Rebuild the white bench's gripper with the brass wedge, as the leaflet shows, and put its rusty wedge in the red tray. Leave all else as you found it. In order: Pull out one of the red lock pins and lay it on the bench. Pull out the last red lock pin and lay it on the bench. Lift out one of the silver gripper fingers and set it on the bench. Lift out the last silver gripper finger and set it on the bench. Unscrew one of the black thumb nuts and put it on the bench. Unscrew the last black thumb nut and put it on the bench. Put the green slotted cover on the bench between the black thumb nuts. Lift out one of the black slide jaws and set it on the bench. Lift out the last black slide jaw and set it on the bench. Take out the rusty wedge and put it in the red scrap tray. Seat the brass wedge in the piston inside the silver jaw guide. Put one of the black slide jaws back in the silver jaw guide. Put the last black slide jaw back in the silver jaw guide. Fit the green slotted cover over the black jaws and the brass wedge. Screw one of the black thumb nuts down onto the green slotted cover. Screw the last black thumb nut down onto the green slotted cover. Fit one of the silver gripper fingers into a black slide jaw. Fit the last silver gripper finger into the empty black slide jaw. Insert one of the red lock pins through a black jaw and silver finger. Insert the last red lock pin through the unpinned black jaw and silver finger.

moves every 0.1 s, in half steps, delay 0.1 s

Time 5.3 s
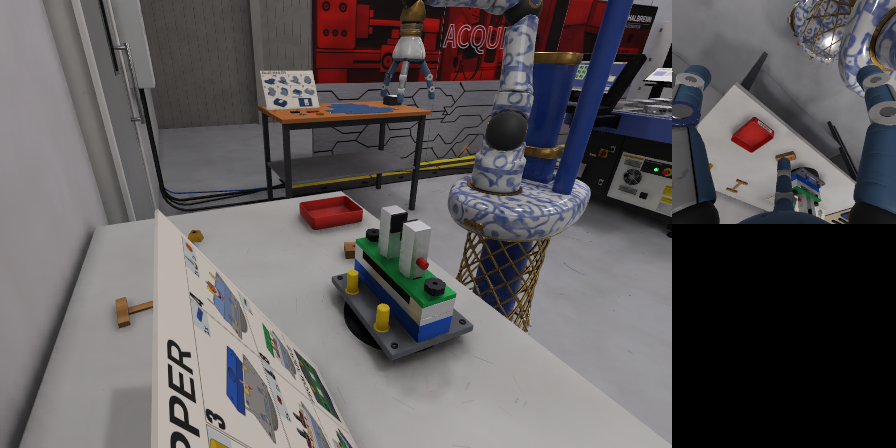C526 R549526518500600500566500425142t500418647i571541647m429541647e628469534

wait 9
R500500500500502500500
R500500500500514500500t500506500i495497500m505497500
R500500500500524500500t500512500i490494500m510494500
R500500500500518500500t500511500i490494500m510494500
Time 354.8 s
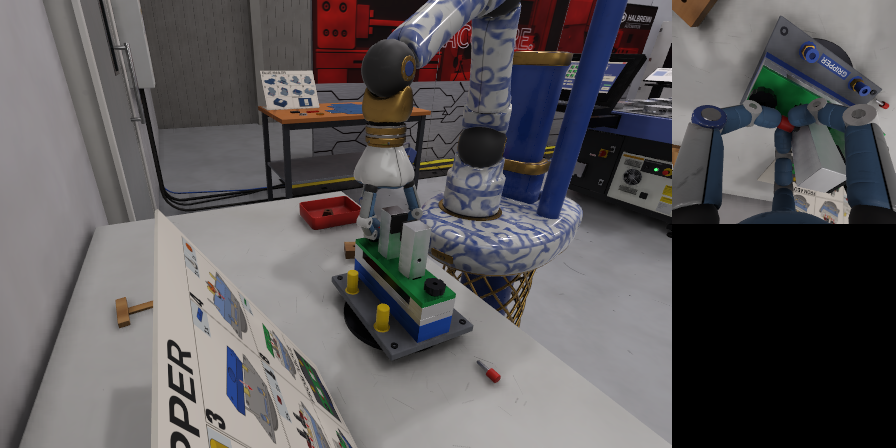C526 R518567377503600494542494410010t500488632i512506633m488506633e569472433

Rt500500499i499500499m501500499
Rt500499500i501500500m499500500
Rt500498500i501501500m499501500
Rt500498500i501501500m498501500
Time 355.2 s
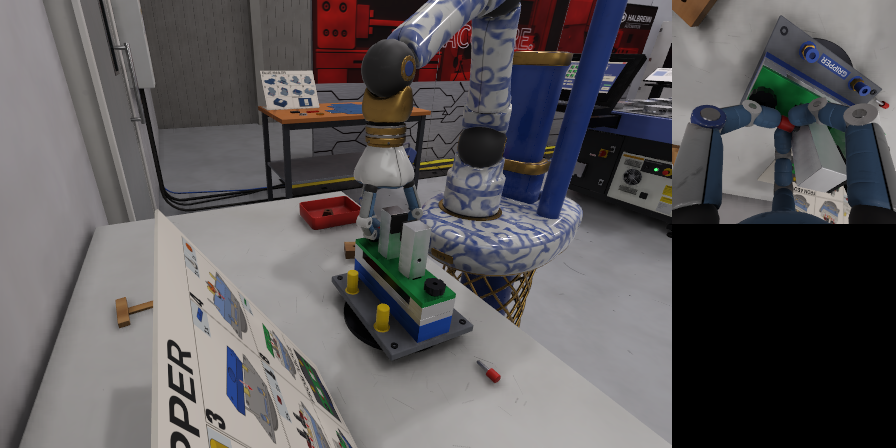C526 R518567377503600494542494410012t500487632i513506633m487506633e569472433

Rt500497500i502502500m498502500
Rt500494500i505504500m495504500
Rt500489501i510508500m490507500
Rt500485501i516511499m484510499
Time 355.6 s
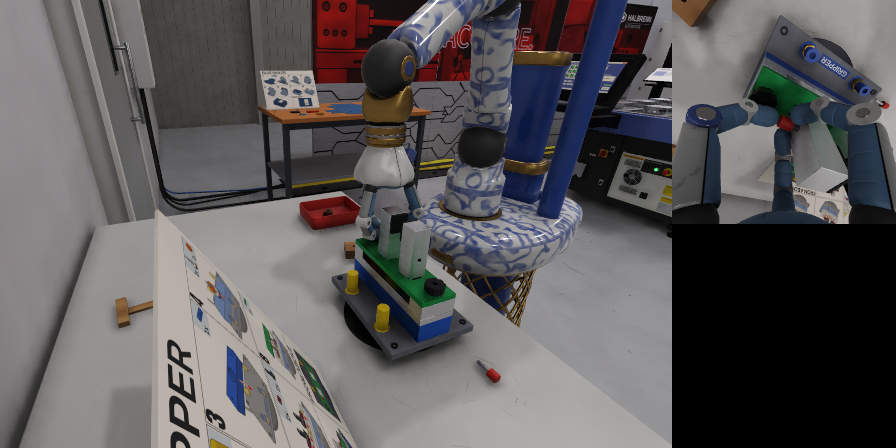C526 R518567377503600494542494410018t500484632i516507633m484508633e569472433

Rt500488501i515511499m487509499
Ri508506499m495504500
Rt500498499i500500501m500500501
R502500499i496497501m502499501
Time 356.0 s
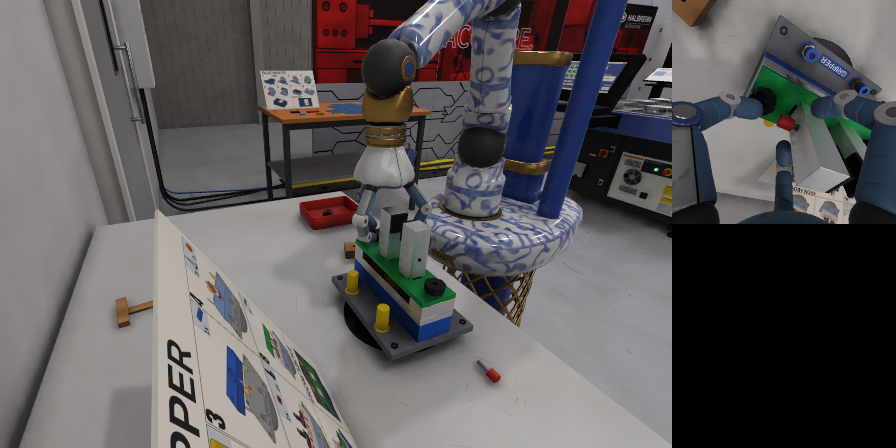C526 R518567377503600494542494410052t500469634i531519632m470517632e569472433

R506500490
R509500479m501499500
R510500473
R511500475
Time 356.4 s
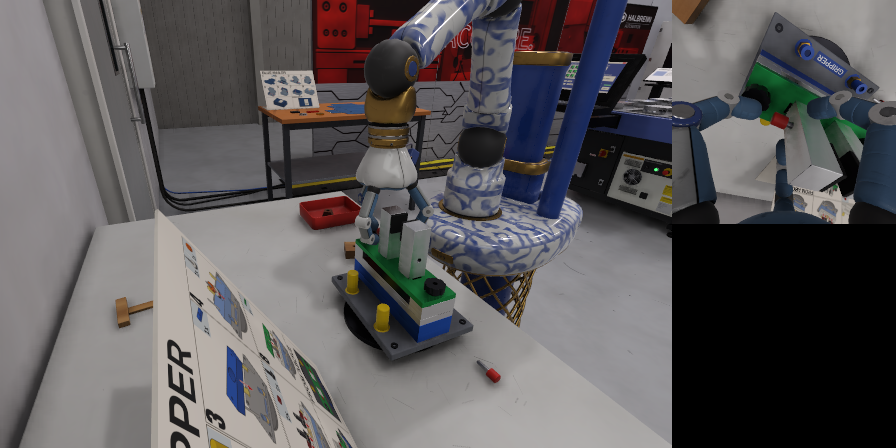C526 R519567374503600494542494410048t500469632i528516633m472516633e569472432

Re506504487
R502498496500498500500
hold
R500500500
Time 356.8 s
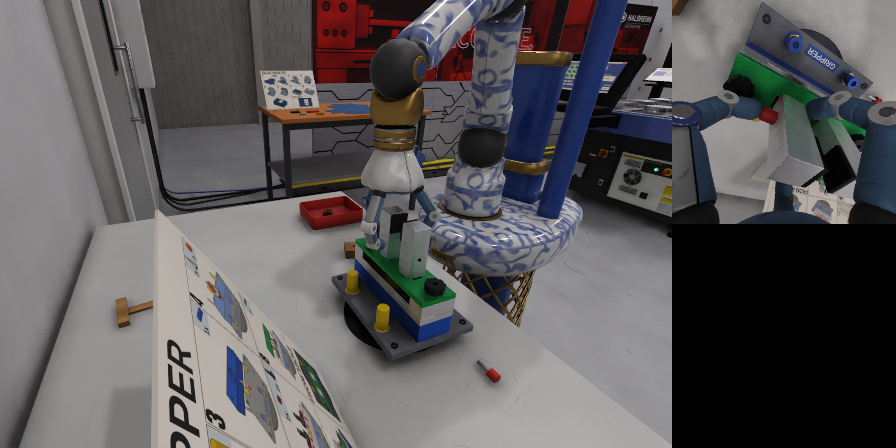C526 R521567371503600495543494410047t500468632i527516633m472516633e570473430

hold
hold
hold
R498498504
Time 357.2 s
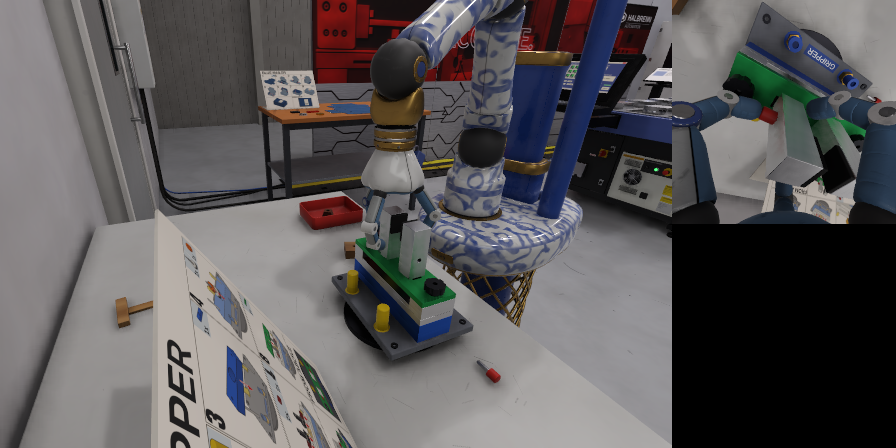C526 R521567371503600495543494410047t500468632i527516633m472516633e570473430

R497494506
R497484506
R499472505
R499460505
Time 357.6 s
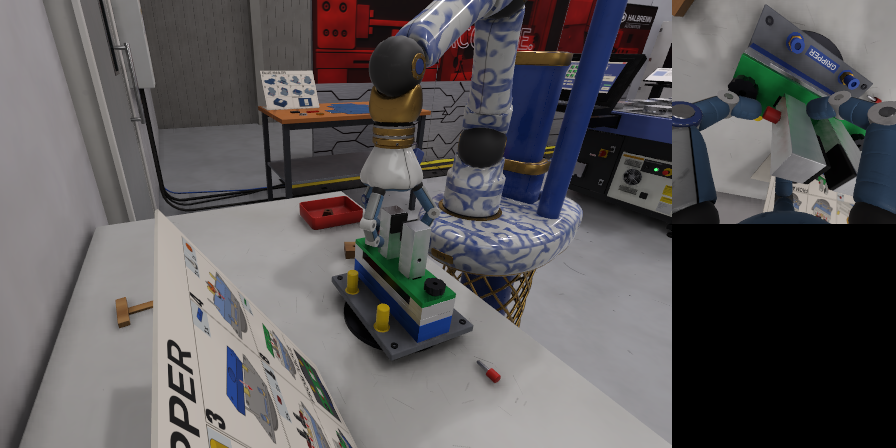C526 R520565372503600494543494410047t500468632i527516633m473516633e570473431

R498452504
R498446504
R499444503500502500500t500502500i497499500m503499500
R508454493502508499500t500507500i495497500m505497500
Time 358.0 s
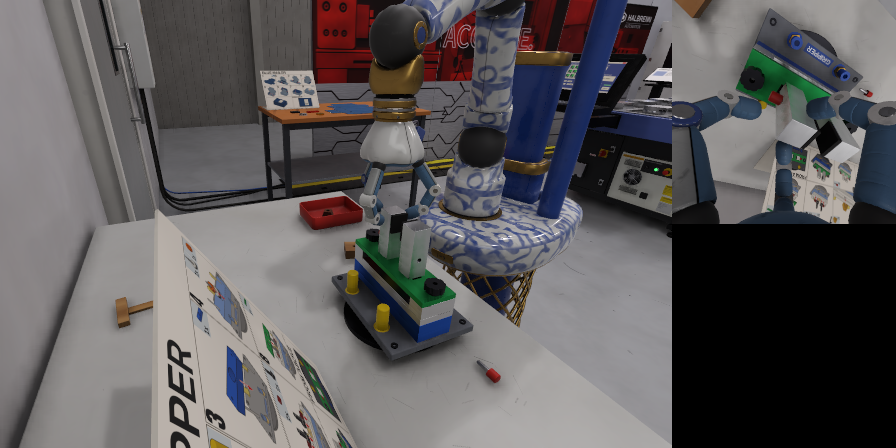C526 R520556373503600494543494410047t500468632i527516633m473516633e571471434

R518468478502516499500t500509500
R527484463503526501500i496497500m505497500
R536494454503532501500i496497500m505497500
R540500449502534499500t500500499i497498498m503498498
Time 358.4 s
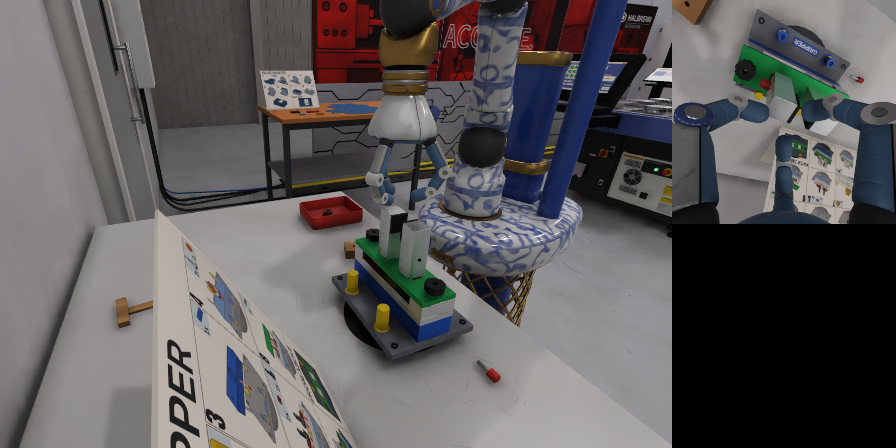C526 R523548369502600495532495405034t500477632i523513633m477513633e573471434

R540502449500536500500t500499500i498499500m502499500
R540500449501536502500t500499500i498499499m502499499
R540500449501536502500t500501500i497498499m504498499
R540500449502536499500t500500501i499500500m501500500
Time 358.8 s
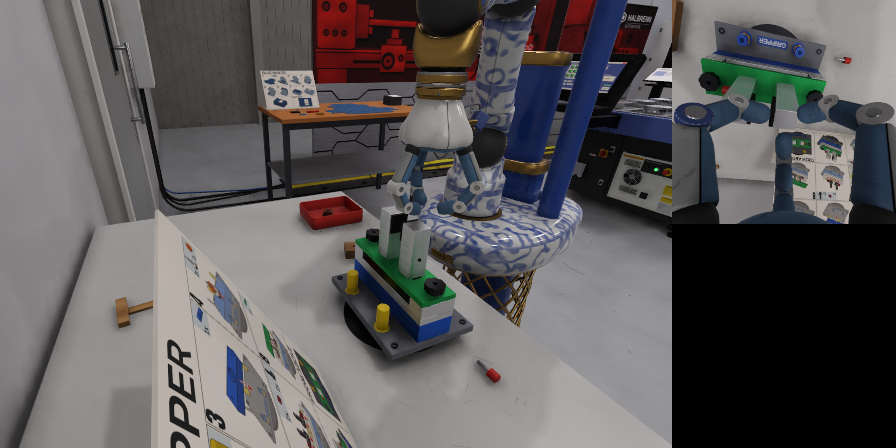C526 R532548359500600497507497400029t500477632i520511632m481511632e575473428

R540500449502536499500t500502499i497499499m503499499
R540504449500536500500t500501500i501501501m498501501
R540514449500536500500
R538534450500536500500
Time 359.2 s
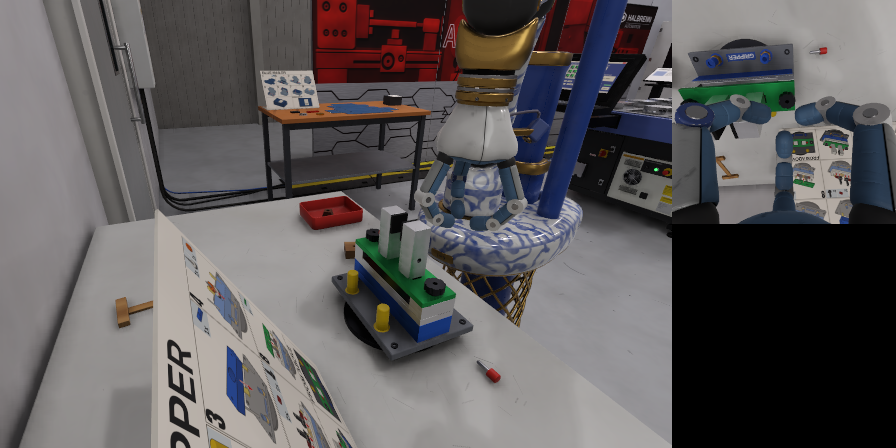C526 R540549348499600498480498402025t500478632i517510631m483510632e577476421

R537556451502534499500
R532576459502528499500
R525588467500524500500e515530459
R520596475498520501500e515530461
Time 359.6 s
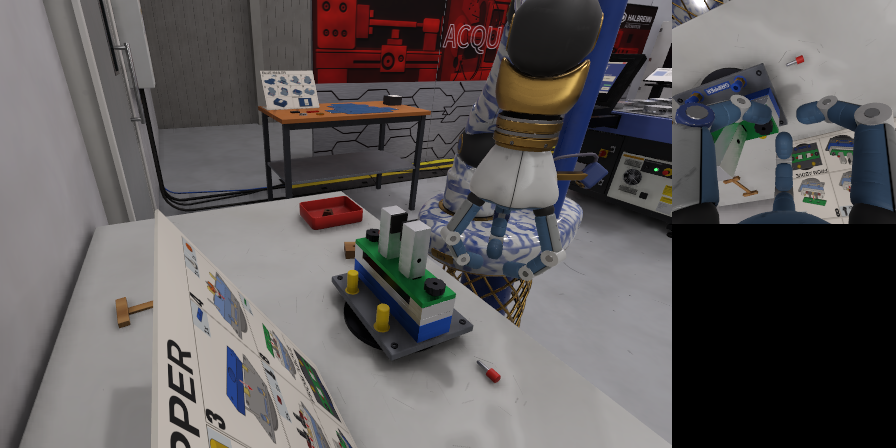C526 R549562337500600500455500411027t500478632i519511632m481511632e580484409

R519598477497516499500e510532462
R517598481499514498500
R513590483500512500500
R508570491498508501500
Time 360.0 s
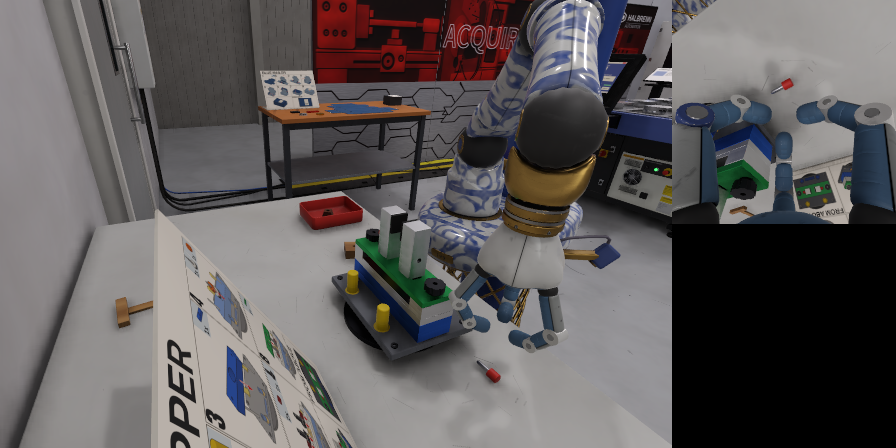C526 R553583332500600501444501417027t500478632i519511632m481511632e582492401

R504548495498504501500
R500524500
hold
hold
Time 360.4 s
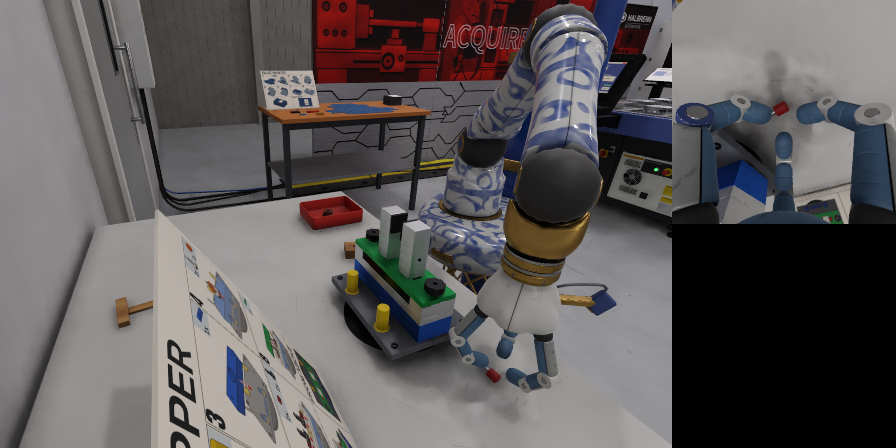C526 R553591331499600500442500419027t500478632i519511632m481511632e582494399

hold
R502502499500496500500
R503508498500492500500
R502516499500492500500
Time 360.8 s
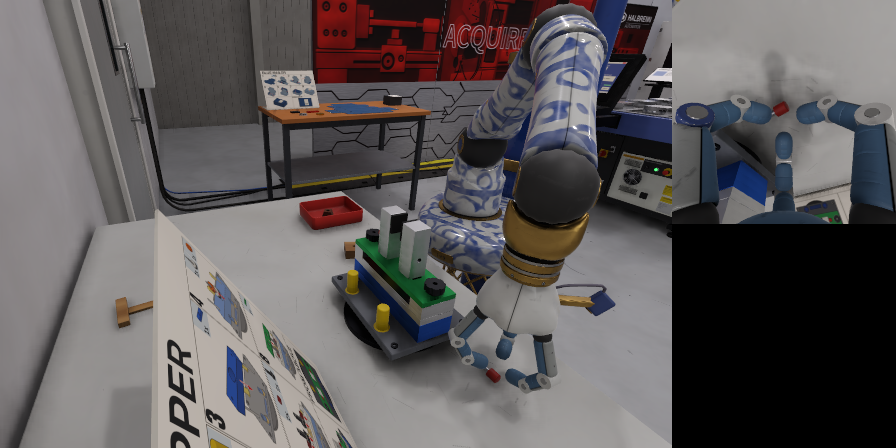C526 R554592331499600500443500418027t500478632i519511632m481511632e582494399

R500524500
R500524500
R500520500
hold
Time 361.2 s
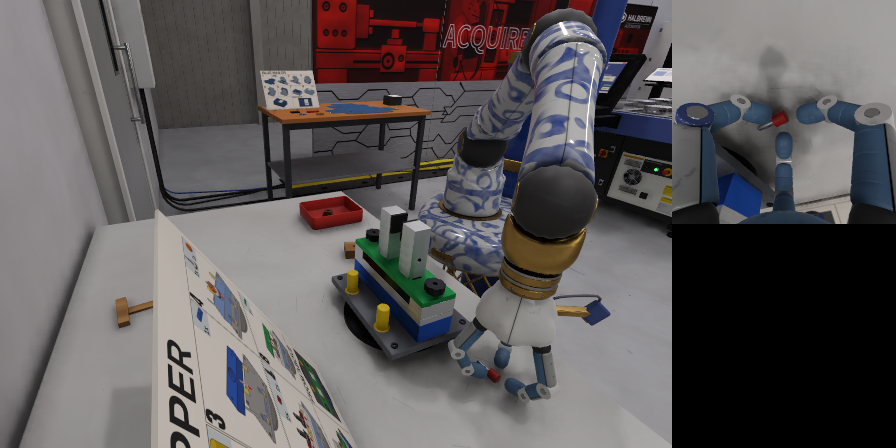C526 R554596331500600500446500416027t500478632i519511632m481511632e581496397

R499504503
hold
Rt500505500i496498500m504498500
hold
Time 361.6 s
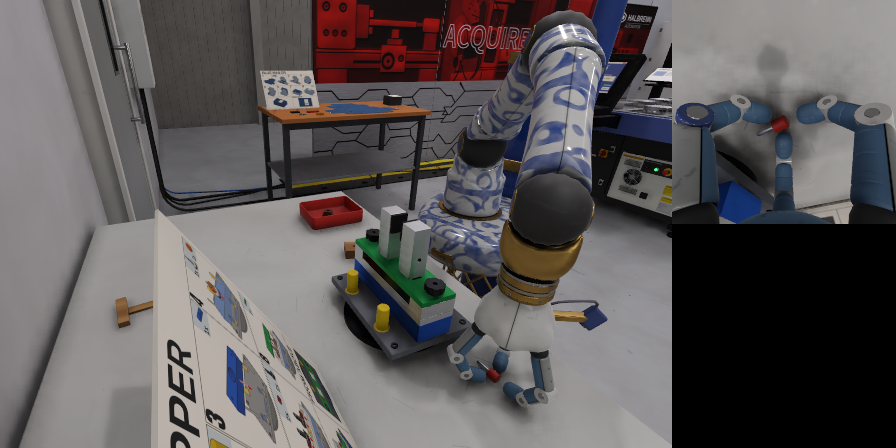C526 R554597331499600500446500416027t500478632i519511632m481511632e581496397

Ri496498500m504498500
Rt500503500i496497500m504497500
Rt500503500i496497500m504497500
Rt500503500i496497500m504497500
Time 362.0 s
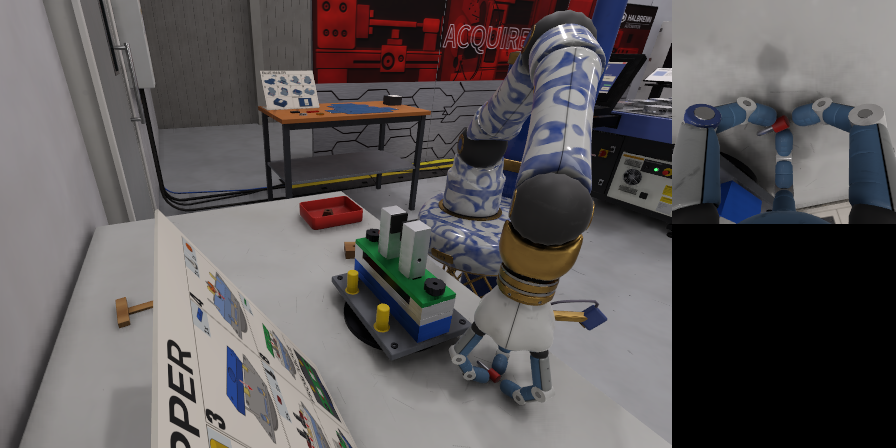C526 R554597331499600500446500416017t500483632i514509632m486508633e581496397

Rt500499500i496498500m501500500
Ri496498500
Ri496498500m499500499
Ri496498500
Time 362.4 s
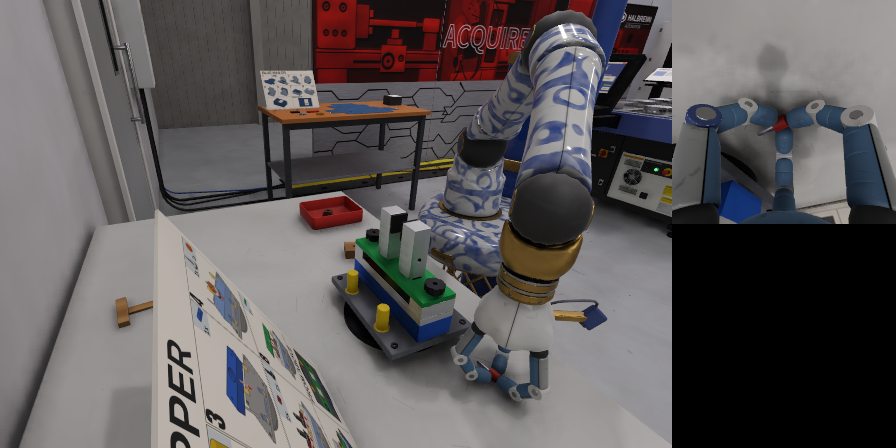C526 R554597331499600500446500416012t500484632i510506633m488508633e581496397

Rt500501500i499500499m501499499
Rt500502499i498499498m504498498
hold
Rt500502499
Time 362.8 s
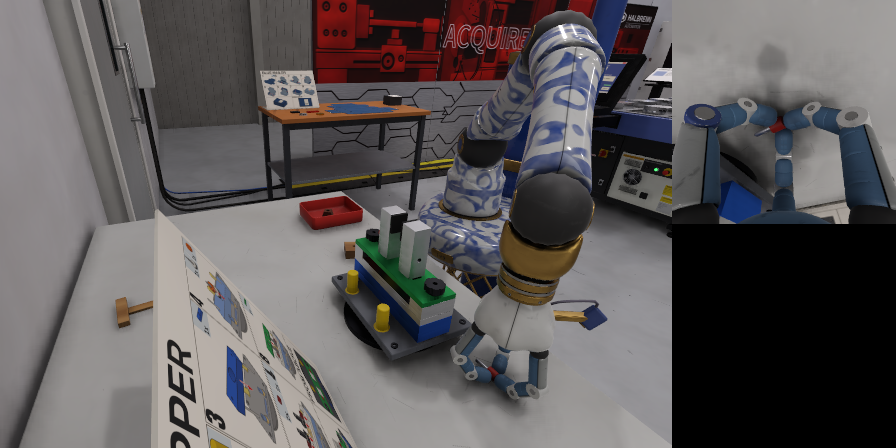C526 R554597331499600500446500416010t500484632i507504632m488507632e581496397

Rm502498499
hold
hold
R500494500
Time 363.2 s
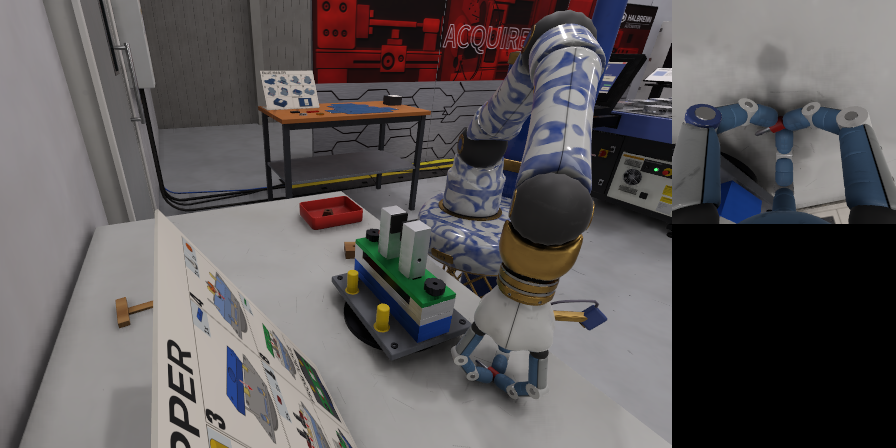C526 R554597331499600500446500416008t500484632i507504632m489507632e581496397

R500488500
R500484500
R500482500
R497464502
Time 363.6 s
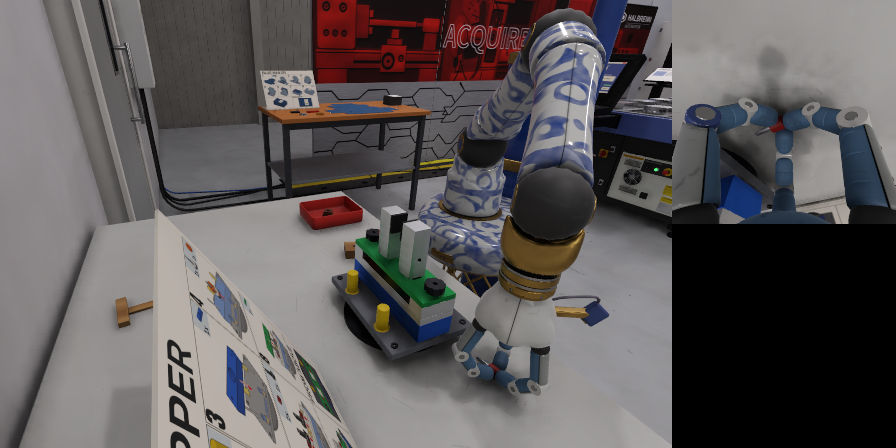C526 R554596331499600500446500416008t500484632i507504632m489507632e581496398

R491440505t500502499
R483420510502502499500
R477410513
R475404517503502501500i498499499m502497498
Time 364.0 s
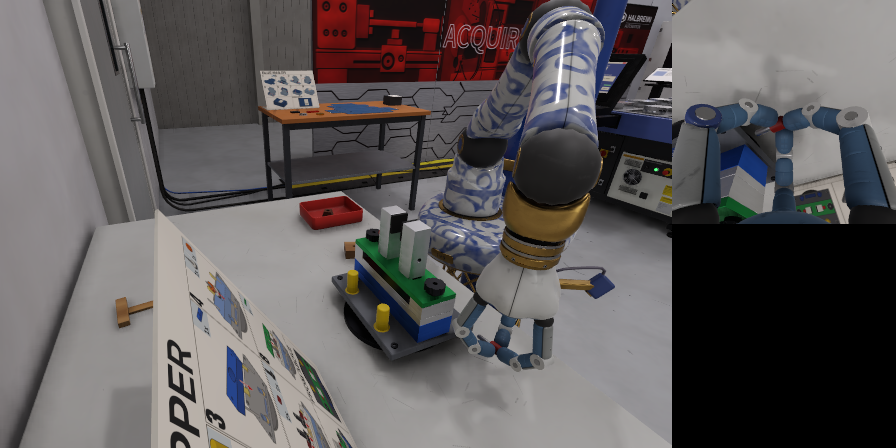C526 R552584332500600500445500416008t500485632i507504632m489507632e581491401

R473406518t500502499
R465416523503502501500
R452432530505504501500
R442470536505504501500
